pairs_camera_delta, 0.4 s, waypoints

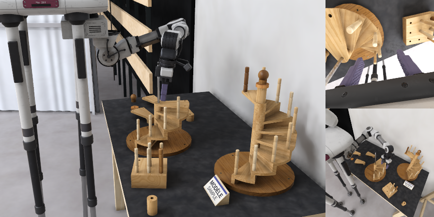R 3 -57 1433, -12 93 36, -2 36 -93, 72. Base. Camera 746, 0 -93 -36

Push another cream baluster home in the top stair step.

position x=-2 y=-1 z=-1 rotation rx=+0.1 ry=+0.0 rz=-0.1 | base forward=-69 left=-30 turn_left=+5.6
